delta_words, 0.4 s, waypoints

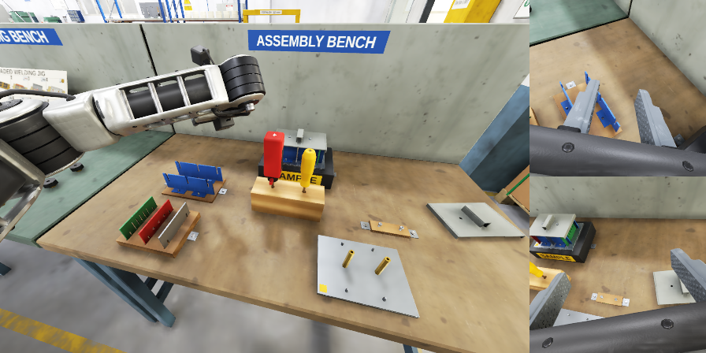R 414 79 229, -10 54 83, 99 0 12, 110. L -146 186 458, -54 54 65, 79 6 60, 40. Base. Camera 421, 0 63 78, 100 0 0

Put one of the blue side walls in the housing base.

R right 0 L left 28 down 76 away 28 tipnear 4 ccw 23 tipright 7 B500500500
